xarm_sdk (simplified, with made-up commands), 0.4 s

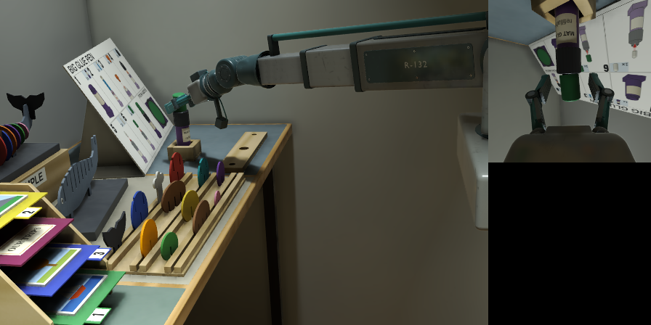R 805 -451 142, 77 -45 -45, 50 86 0, 66. Base. Camera 259 1172 540, 22 -92 -32, -98 -21 -7
arm.set_servo_cartesian([805.3, -450.9, 142.0, 179.7, 63.3, 149.5])
arm.set_gripper_position(588)
base.move(0.0, 0.0, 0.0)

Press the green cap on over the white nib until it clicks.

arm.set_servo_cartesian([745.1, -414.8, 177.0, 179.7, 63.3, 149.5])
base.move(0.0, 0.2, 0.0)
